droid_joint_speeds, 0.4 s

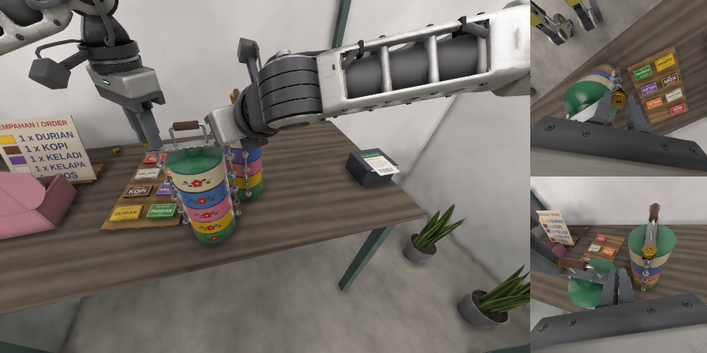R joints 112 21 -102 114 52 -54 -102, 475 74 304, 66 48 -58, 59 -81 0, 5. L joints 103 46 -83 96 -79 106 -162, 447 214 303, 0 1 -100, 57 82 1, 25. Torso joints 382. Base. Head 0 42. Camera 124 0 502, 74 0 -67, 0 -100 0

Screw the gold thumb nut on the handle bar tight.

[0.00, 0.00, 0.00, 0.00, 0.00, 0.00, 0.00, 1.00, 0.00, 0.00, 0.00, 0.00, 0.00, 0.00, 0.00, 0.69, 0.000, 0.000, 0.000, 0.000, 0.00, 0.00]
